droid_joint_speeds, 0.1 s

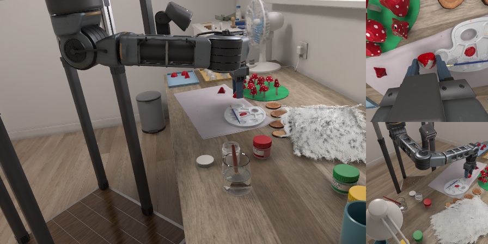R joints -27 83 -94 93 83 -86 76, 502 542 52, 0 0 -100, 70 -72 0, 45. Torso joints 228. Camera 1074 -456 469, -61 67 -42, 77 63 -11

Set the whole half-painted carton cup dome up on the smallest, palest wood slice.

[0.44, 0.05, -0.03, 0.07, 0.04, 0.02, -0.37, 0.54, 0.001]
